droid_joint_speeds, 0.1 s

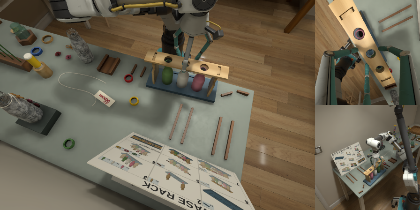R joints 145 30 -91 103 -59 100 -24, 477 -26 163, 1 -2 -100, 16 -99 2, 68, tips 0 -40 199, 40 22 199, -32 16 199. Torso joints 107. Base. Camera 877 -156 656, -41 1 -91, 7 100 -2

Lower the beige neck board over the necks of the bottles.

[-0.08, 0.04, -0.01, 0.19, -0.13, -0.13, 0.02, 0.69, 0.000, 0.000, 0.000, 0.000, 0.000, 0.000, 0.000, 0.000, 0.000, 0.000, 0.000, 0.000, 0.00]
